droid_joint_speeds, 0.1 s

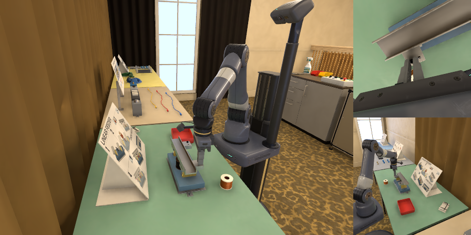R joints -28 34 80 0 66 -128, 480 223 120, 1 0 -100, -41 -91 0, 8. Torso joints 492. Base. Camera 900 779 586, -45 -81 -38, -88 48 2

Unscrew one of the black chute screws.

[0.00, -0.01, 0.01, -0.01, -0.02, -2.08, 1.00, 0.000, 0.000, 0.000, 0.00]
